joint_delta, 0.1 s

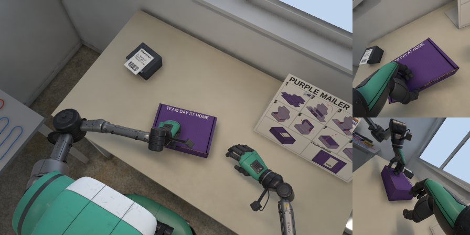R joints 37 80 -42 106 -36 46 107, 463 -227 117, 13 48 -87, 40 78 49, 45, tips 15 17 124, 21 76 126, 4 77 125, -12 77 122, -28 79 109. L joints 71 30 -71 117 43 -99 91, 445 7 93, -14 -16 -98, -96 -22 17, 38, tips 15 -21 124, 21 -74 125, 4 -74 124, -12 -71 120, -27 -78 109. Torso joints 239. Base. Camera 161 -154 1197, 31 17 -93, 45 -89 -1

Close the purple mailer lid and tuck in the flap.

R500500500500500501500501t500500500i500500500m501500501l500500500 L496500501498504504500501t500502500m500500501r500499501l500500500 B500500500
